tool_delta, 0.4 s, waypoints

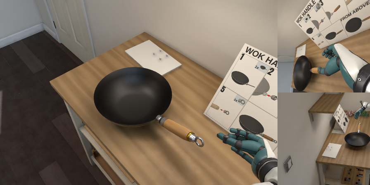R 226 540 333, -65 31 70, 73 50 46, 47, tips 15 16 125, 21 77 125, 3 78 125, -13 79 121, -28 80 109. Base. Camera 732, -2 74 68, 100 3 0

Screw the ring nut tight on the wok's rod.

done
